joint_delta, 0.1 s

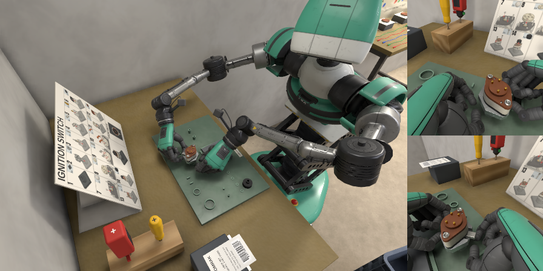R joints 85 32 -62 64 109 -65 -7, 647 -61 28, -38 50 -78, 78 62 2, 1, tips 17 35 106, 18 58 108, 6 44 74, -10 40 66, -21 39 59. L joints 119 26 -112 108 41 -69 150, 614 -12 28, 38 -48 -79, -78 -62 0, 1, tips 18 -36 106, 18 -59 108, 6 -44 74, -10 -40 66, -21 -39 59. Torso joints 128. Base. Camera 853 441 745, -33 -58 -74, -87 49 0

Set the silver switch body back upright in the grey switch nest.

R509478500466506472472499t500500500i500500500m500500500r500500500l501500500 L495481505492505467521499t501500500i499500499m500500500r500500499l500500500 B500500500
